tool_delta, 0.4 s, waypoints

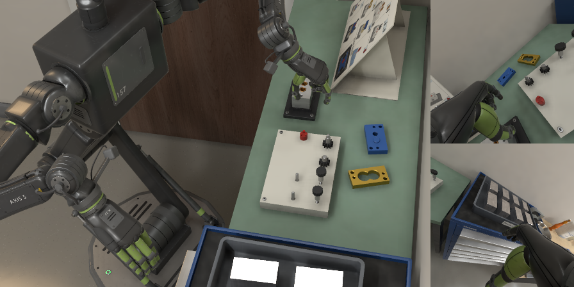R -279 1099 704, 0 100 0, 82 0 -57, 96, tips 15 -12 123, 21 106 124, 4 106 125, -13 107 122, -28 104 102. L 146 1203 1215, 1 100 0, -95 1 32, 42, tips 15 -8 124, 15 -85 125, 6 -44 75, -10 -41 66, -22 -39 60. Base. Camera 1302, -7 74 66, 100 10 0

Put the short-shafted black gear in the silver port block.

R500500500500500500500t500500500 L591460505502501508476t500484500i500517500m500501500r500500500l500500500 B500500500
